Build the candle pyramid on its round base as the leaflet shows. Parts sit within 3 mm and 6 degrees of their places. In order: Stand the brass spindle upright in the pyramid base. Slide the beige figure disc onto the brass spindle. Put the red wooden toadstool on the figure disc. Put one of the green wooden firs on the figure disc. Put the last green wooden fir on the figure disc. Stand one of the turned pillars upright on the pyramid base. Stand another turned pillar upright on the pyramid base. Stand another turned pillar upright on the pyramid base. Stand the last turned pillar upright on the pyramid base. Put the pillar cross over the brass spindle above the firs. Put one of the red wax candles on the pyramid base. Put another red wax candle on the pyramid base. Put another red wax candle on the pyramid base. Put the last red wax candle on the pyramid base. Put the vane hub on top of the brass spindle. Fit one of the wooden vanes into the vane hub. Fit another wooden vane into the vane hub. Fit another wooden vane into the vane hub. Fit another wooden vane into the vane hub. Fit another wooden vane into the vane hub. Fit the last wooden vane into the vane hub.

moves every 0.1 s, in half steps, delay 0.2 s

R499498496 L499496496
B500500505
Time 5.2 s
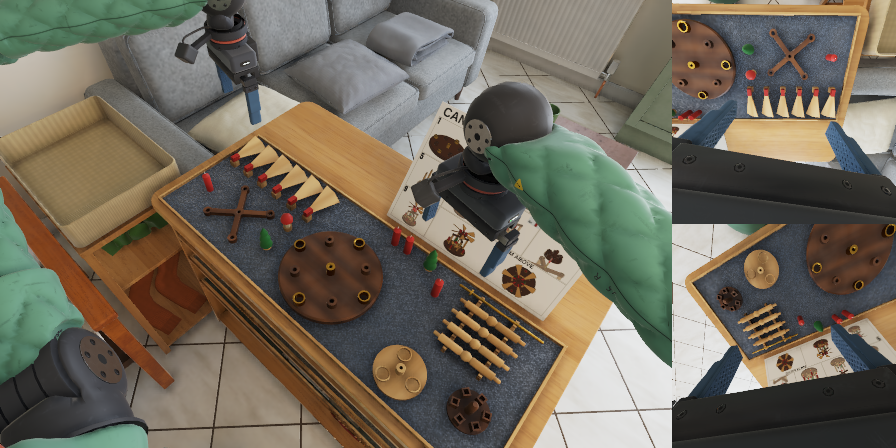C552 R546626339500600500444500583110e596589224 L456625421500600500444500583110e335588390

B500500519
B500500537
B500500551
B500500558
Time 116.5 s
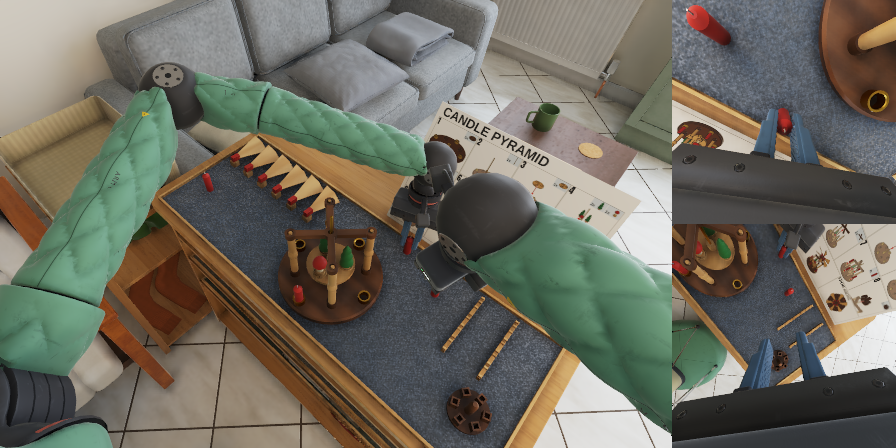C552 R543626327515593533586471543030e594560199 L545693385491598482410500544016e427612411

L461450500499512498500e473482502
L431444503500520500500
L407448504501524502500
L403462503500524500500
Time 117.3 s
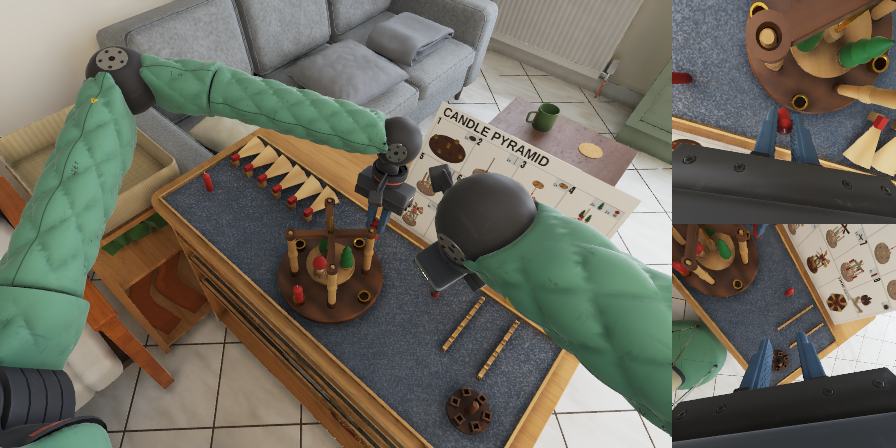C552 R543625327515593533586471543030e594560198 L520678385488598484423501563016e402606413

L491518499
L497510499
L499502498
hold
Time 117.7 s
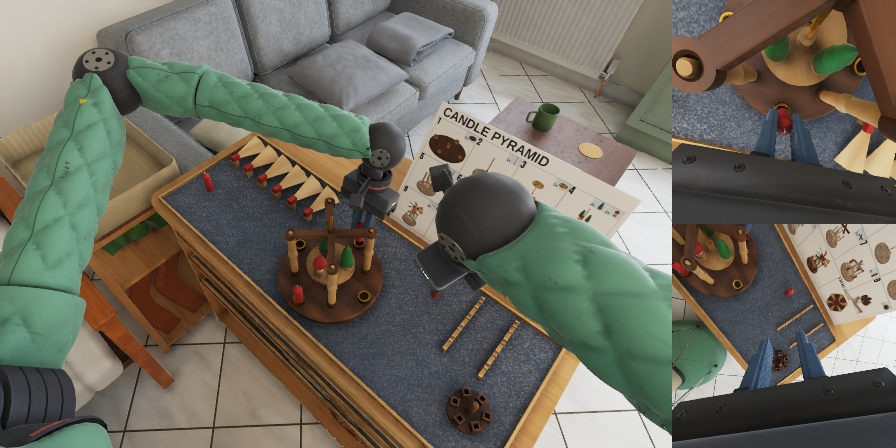C552 R543626327515593533586471543030e594560199 L516682386486598485425500566016e400608414

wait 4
L501496497
hold
L499498498
hold
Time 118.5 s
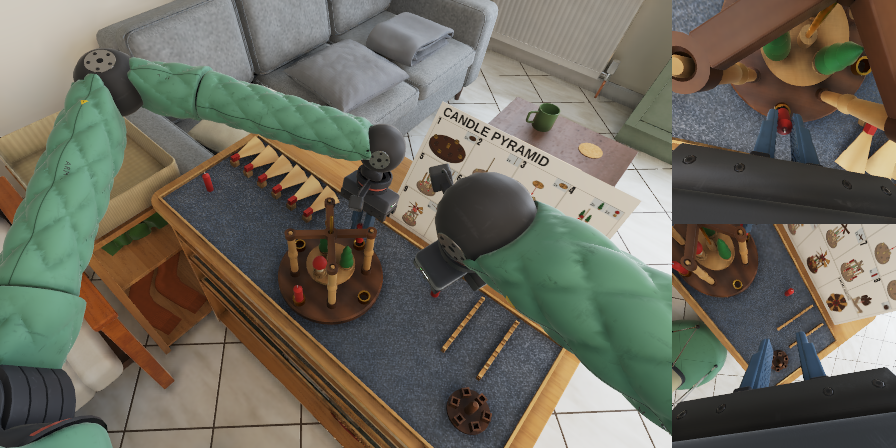C552 R543625327515593533586471543030e594560199 L516682385486598485424500566016e400608414

hold
L497500499
L497504499
L498506501
L500508500
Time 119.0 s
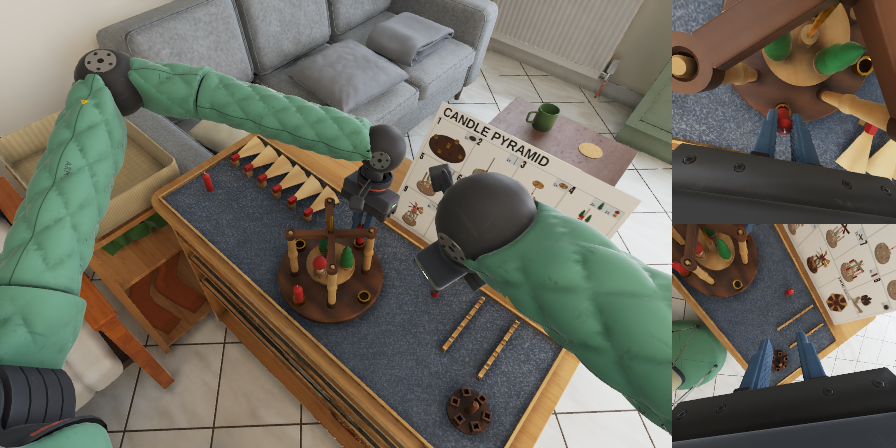C552 R543625327515593533586471543030e594560199 L516683385486598485424500566016e400609414

L499510498
L499510498
L497508499
L497508499
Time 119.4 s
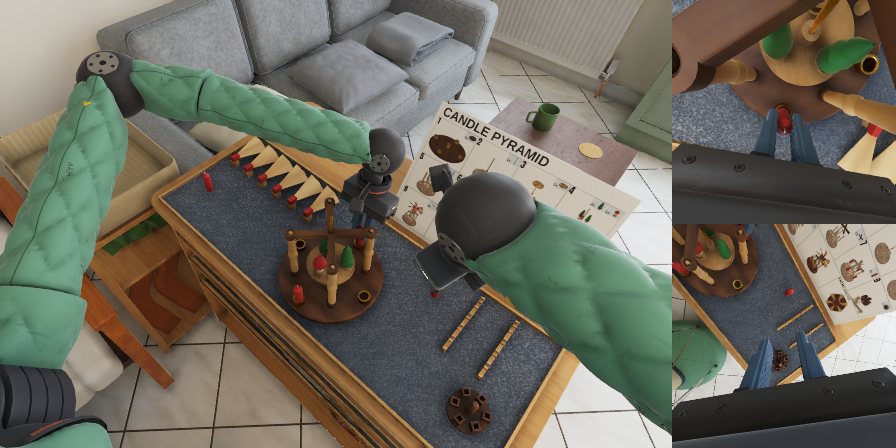C552 R543625327515593533586471543030e594560199 L516685386486598485425500566016e401609414

L499508498
L499508498
L499506498
hold
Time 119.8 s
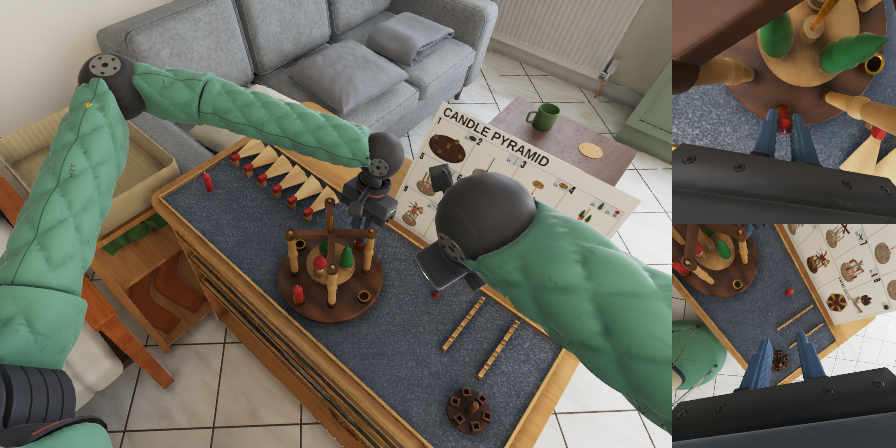C552 R543625327515593533586471543030e594560199 L516687386486598485425500566016e401611414

hold
L499500498500500500514
hold
hold
hold
